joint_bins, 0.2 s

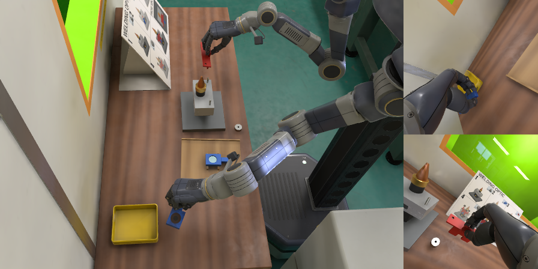R joints 65 -9 -48 121 13 -59 -22, 473 -241 134, 38 0 -93, 93 0 38, 1, tips 16 37 124, 25 53 125, 7 54 125, -10 43 56, -22 42 50. L joints -16 38 56 81 4 -72 -69, 599 325 86, 21 16 -97, -92 36 -14, 11, tips 15 -32 124, 24 -57 126, 6 -58 126, -10 -43 55, -22 -42 51. Torso joints 673. Base. Camera 624 762 1093, -8 -55 -83, -100 7 5

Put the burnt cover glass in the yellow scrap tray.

128 128 128 128 128 128 128 0 128 128 128 128 128 128 128 128 128 128 128 128 128 128 128 135 150 123 91 99 162 156 0 128 128 128 128 128 128 128 128 128 128 128 128 128 128 128 128 128 128 128
